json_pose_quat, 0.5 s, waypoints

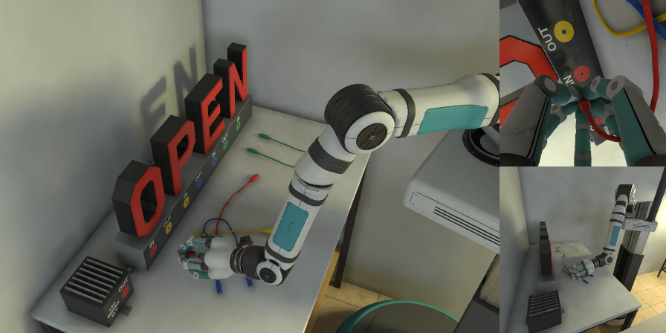R 566 472 71, 91 23 -35, -33 91 -24, 7, tips 0 -12 143, 12 -5 143, 6 10 142, -6 8 142, -10 -4 142. Base. Camera -34 977 1117, 44 -56 -70, -78 -62 0
{"arm": {"position": [0.566, 0.472, 0.071], "rotation": [0.571, -0.208, 0.794, -0.005], "gripper": 0.007, "thumb": [0.000, -0.012, 0.143], "index": [0.012, -0.005, 0.143], "middle": [0.006, 0.010, 0.142], "ring": [-0.006, 0.008, 0.142], "little": [-0.010, -0.004, 0.142]}, "base": [0.000, 0.000, 0.000]}

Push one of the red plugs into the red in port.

{"arm": {"position": [0.570, 0.475, 0.062], "rotation": [0.594, -0.231, 0.770, -0.016], "gripper": 0.000, "thumb": [0.000, -0.005, 0.139], "index": [-0.001, 0.000, 0.135], "middle": [0.000, 0.000, 0.135], "ring": [0.001, -0.002, 0.135], "little": [0.001, 0.000, 0.135]}}
